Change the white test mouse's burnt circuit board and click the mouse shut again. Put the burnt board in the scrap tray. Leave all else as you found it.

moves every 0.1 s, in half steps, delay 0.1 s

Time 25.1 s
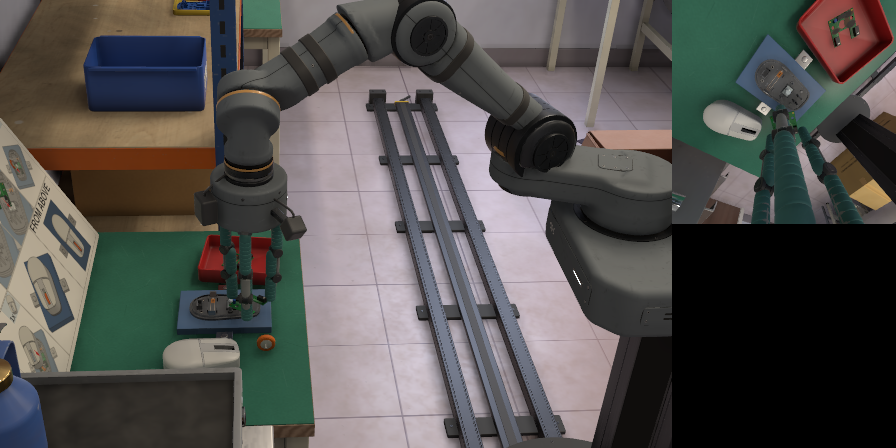C532 R475698511499600500498500600047e526604531

R482508538502430501500
R483512535502438501500
R485516529500448500500
R490512518500470500500
hold
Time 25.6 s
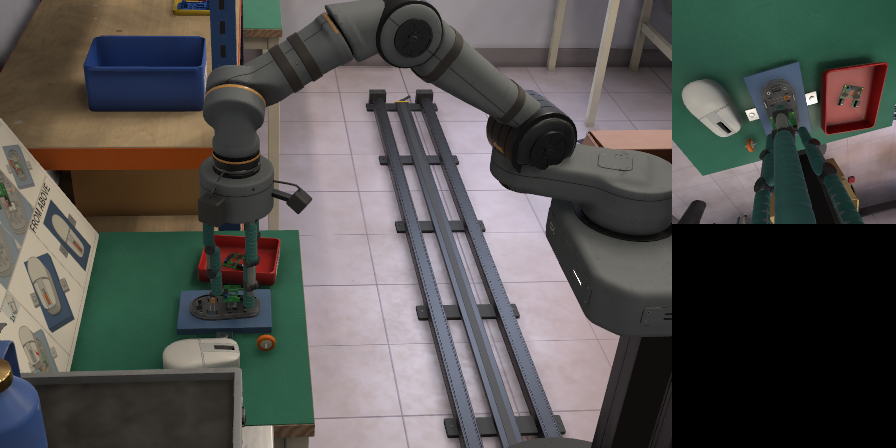C532 R470701521500600500444500583047e522607537

hold
hold
R501506498500498500500
R501510498499498502500
R501514498
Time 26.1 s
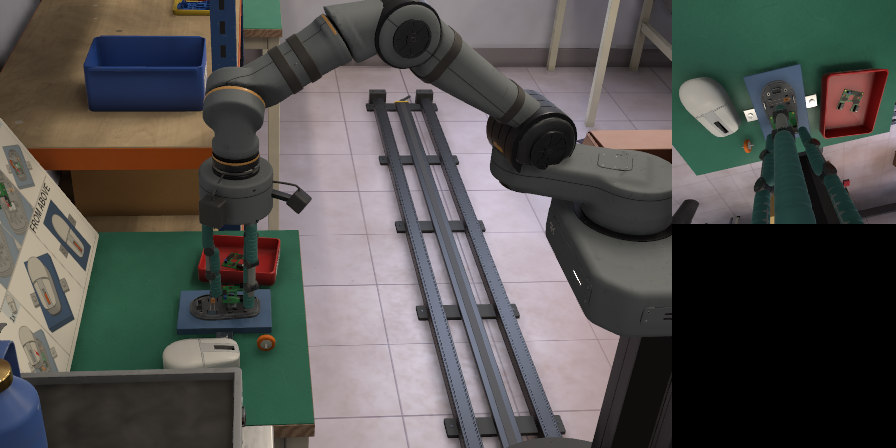C532 R470702520499600500443499582047e522607537

R502514501
R500516500
R500514500500500500512
R500508500
hold
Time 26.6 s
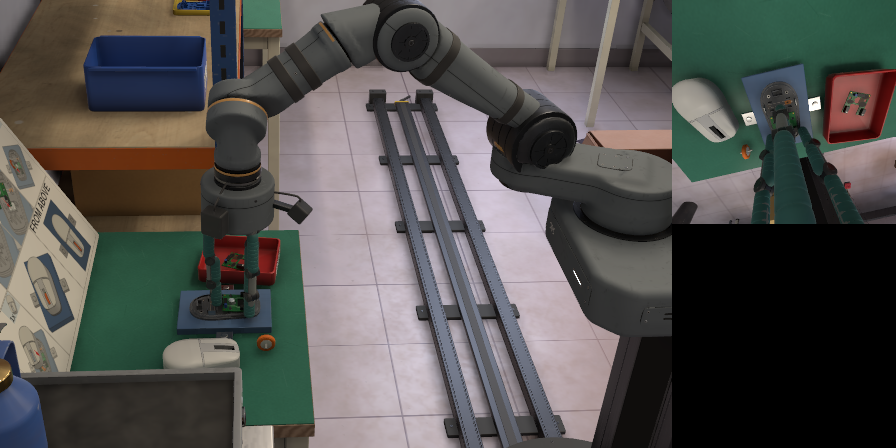C532 R470706520499600500443499582050e522608537

hold
hold
R500492500
R500484500
R500474500
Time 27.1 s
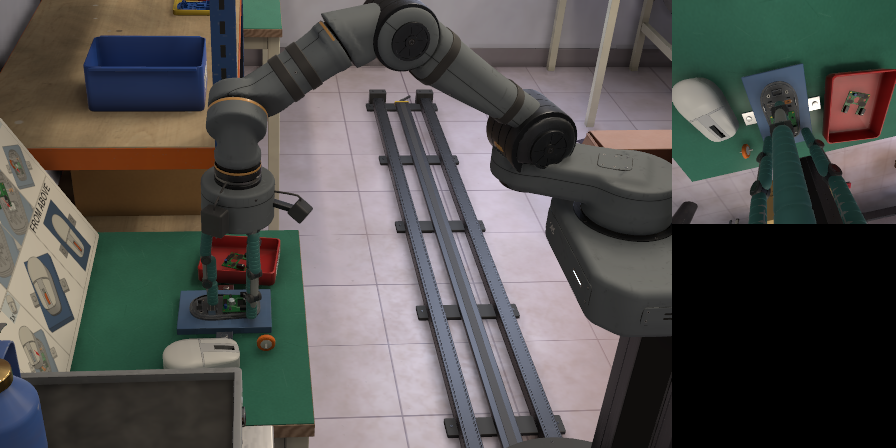C532 R470704520499600500443499582059e522607537

R502468494499500502487e513490504
R515468471498500512500
R531474447499500525475
R543484429498500533500
R541496429498500533482
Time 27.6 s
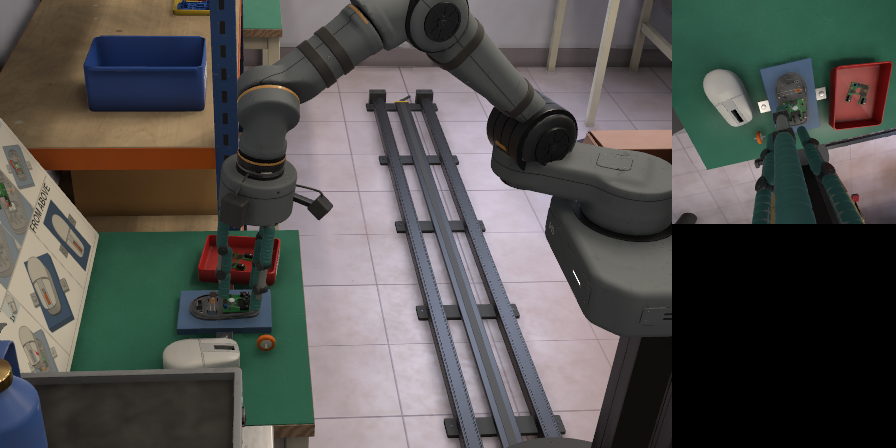C532 R474697513485599499444492582039e531601536

R533510441498500527500
R524518457497500518500
R516512476
R506504494499502502500
R500500500
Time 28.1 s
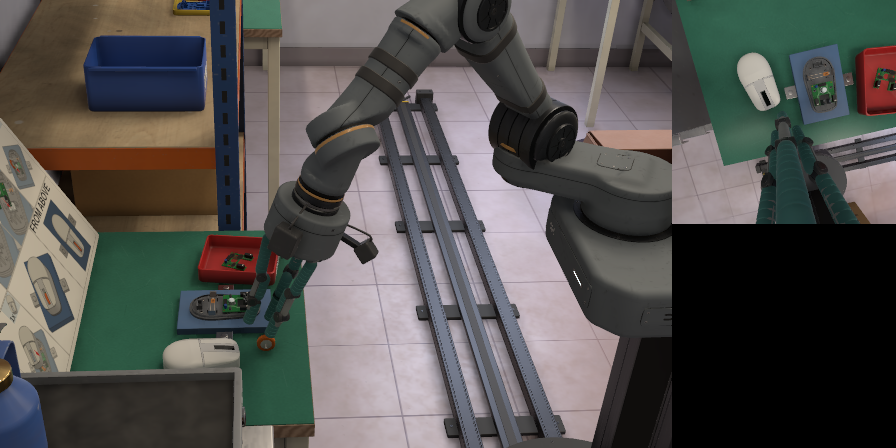C532 R481700501468595498446483582025e542596531

hold
R500502500
R502508501498498499500
R504516501
R503520503
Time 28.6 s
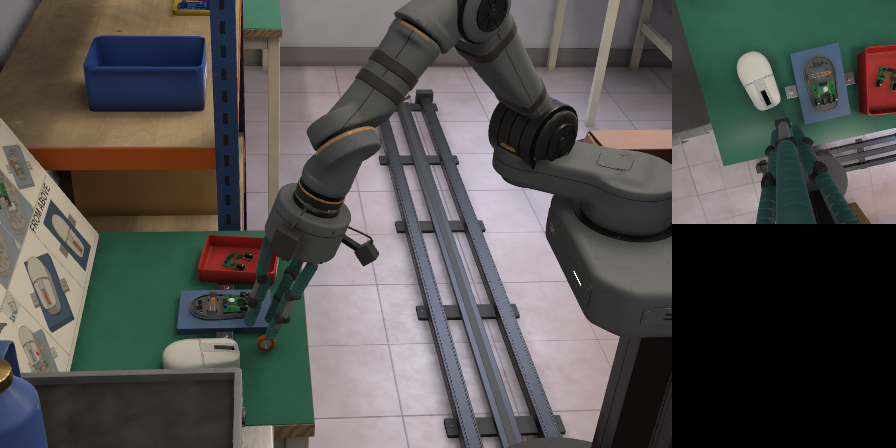C532 R481701501468595497446484582025e542596531

R501520502
R500518500
R500514500
R500508500
hold
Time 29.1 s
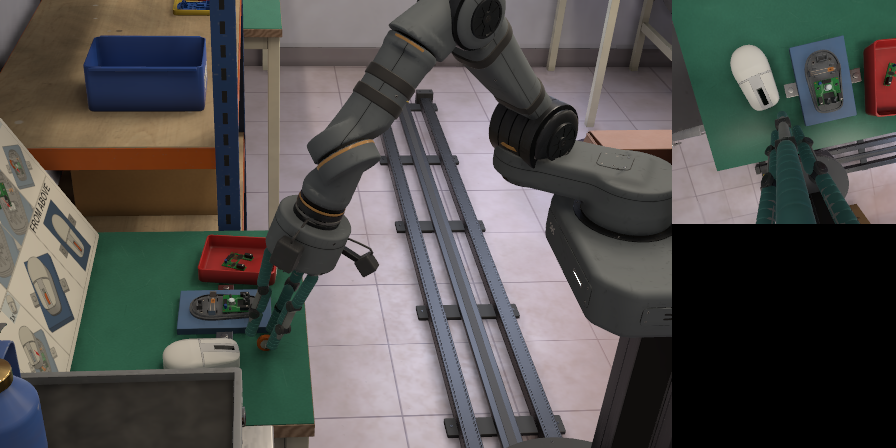C532 R482706501468595497446484582025e541598530

hold
R500500500500500500481
hold
hold
hold
hold
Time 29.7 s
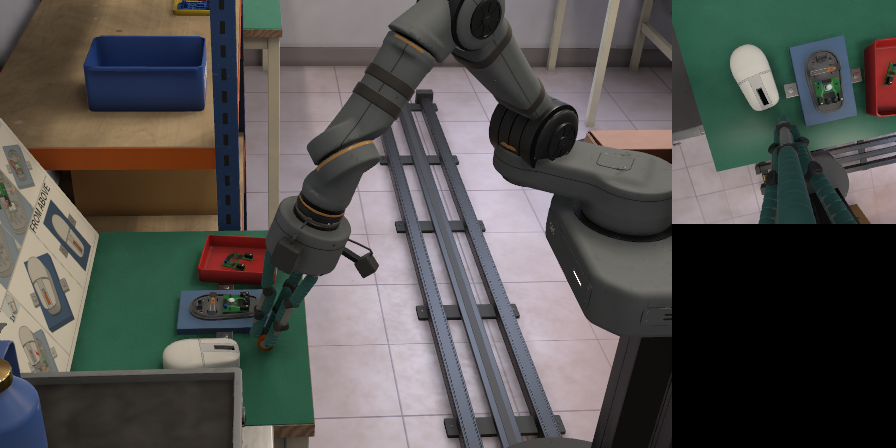C532 R482706501468595497446484582010e541598530

hold
hold
hold
R500498500
R500490500
R501478498
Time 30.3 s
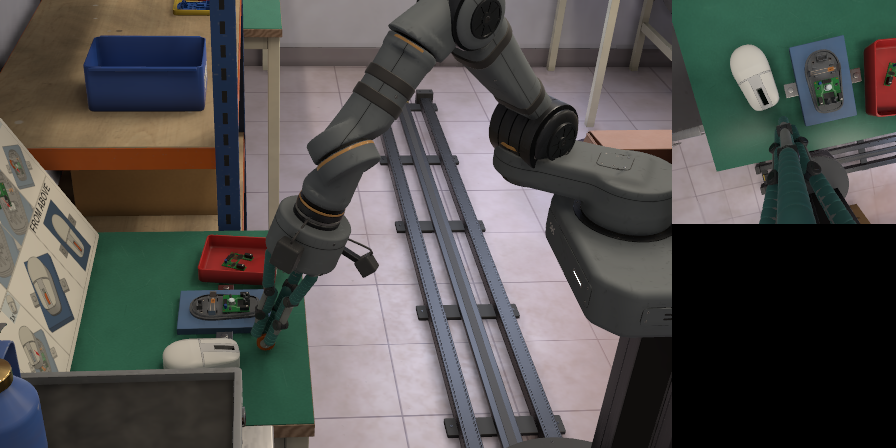C532 R482705501468595497446484582009e541598530

R501462498
R498454506
R486458531
R474466559
R466482575
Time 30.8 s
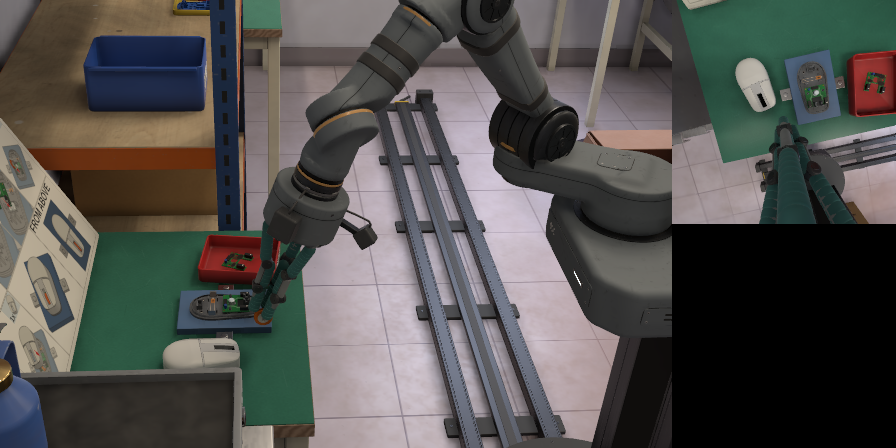C532 R480695505468595497446484582009e544594534

R466498575
R474510559
R484514537501502502500
R493510517
hold
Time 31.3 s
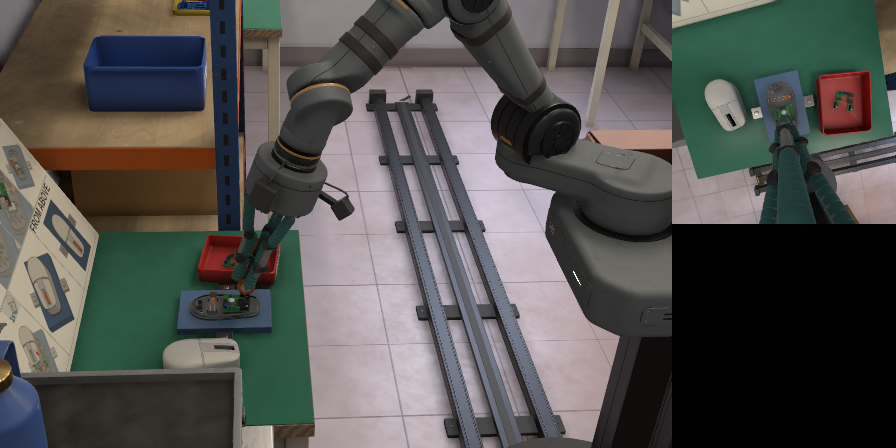C532 R473696521467594498446483583009e541594543

R500500500500500500500
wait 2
R500504500502502501500
R502512501504502499500
R502518501504502499500
R500520500
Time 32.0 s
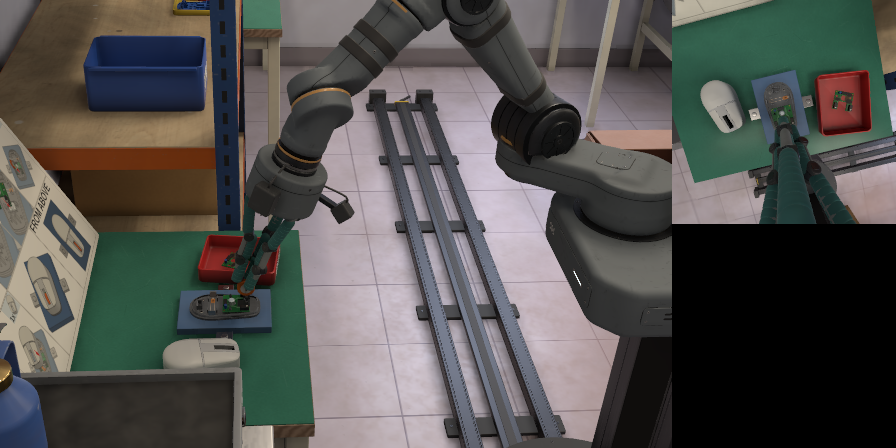C532 R474698521467595500447482583009e540595542

R500520500
R500518500500500500516
R502512501
hold
hold
